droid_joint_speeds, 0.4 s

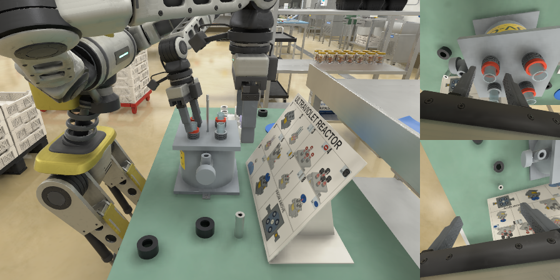R joints 138 57 -125 100 -65 93 -144, 420 -309 331, 0 0 -100, 0 100 0, 110. L joints 113 7 -103 121 -91 71 95, 305 -44 207, 24 -9 -97, 34 94 0, 53. Torso joints 377. Base. Camera 370 -763 523, -2 89 -45, 100 3 1

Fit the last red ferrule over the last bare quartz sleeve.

[0.00, 0.00, 0.00, 0.00, 0.00, 0.00, 0.00, 0.00, 0.18, 0.32, 0.08, 0.25, 0.12, 0.09, 0.04, 0.52, 0.000, 0.000, 0.000, 0.000]
